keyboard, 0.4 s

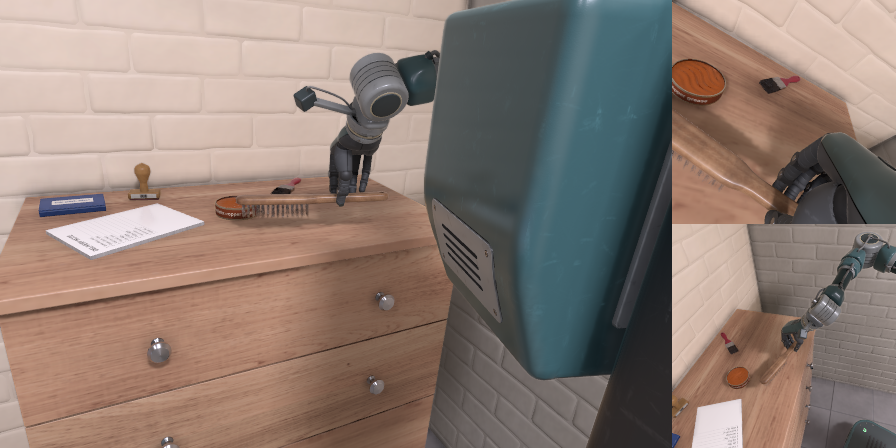R 20 232 757, -5 100 0, -18 0 98, 14, tips 16 32 124, 21 61 126, 4 60 125, -12 60 121, -28 56 109. Camera 310, 2 35 94, 100 -6 0

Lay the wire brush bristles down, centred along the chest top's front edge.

> a38 f4 s22 q11 j2 x14 thumb 0 -1 0 index 0 2 1 little 1 0 0
